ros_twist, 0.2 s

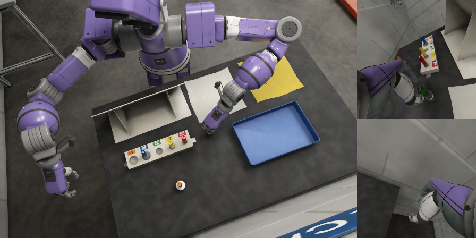R 600 -280 324, 0 0 -100, 100 0 0, 20, tips 15 22 124, 15 72 126, 7 43 74, -10 40 66. L 335 216 108, 0 0 -100, -68 73 0, 21, tips 15 -22 124, 15 -72 125, 6 -43 74, -10 -40 66. Base. Camera 698 154 1092, -38 -8 -92, 3 99 -10

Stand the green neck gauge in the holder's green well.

right_twist: {linear: {x: 0.000, y: 0.000, z: 0.000}, angular: {x: 0.00, y: 0.00, z: 0.00}}
right_gripper: {position: 0.020}
right_thumb: {thumb_x: 0.000, thumb_y: 0.000, thumb_z: 0.000}
right_index: {index_x: 0.000, index_y: 0.000, index_z: 0.000}
right_middle: {middle_x: 0.000, middle_y: 0.000, middle_z: 0.000}
right_ring: {ring_x: 0.000, ring_y: 0.000, ring_z: 0.000}
left_twist: {linear: {x: 0.003, y: 0.005, z: -0.110}, angular: {x: 0.00, y: 0.00, z: 0.00}}
left_gripper: {position: 0.018}
left_thumb: {thumb_x: -0.002, thumb_y: -0.015, thumb_z: 0.000}
left_index: {index_x: 0.000, index_y: 0.011, index_z: 0.000}
left_middle: {middle_x: 0.000, middle_y: 0.000, middle_z: 0.000}
left_ring: {ring_x: 0.000, ring_y: 0.000, ring_z: 0.000}
cmd_vel: {linear: {x: 0.000, y: 0.000}, angular: {z: 0.00}}
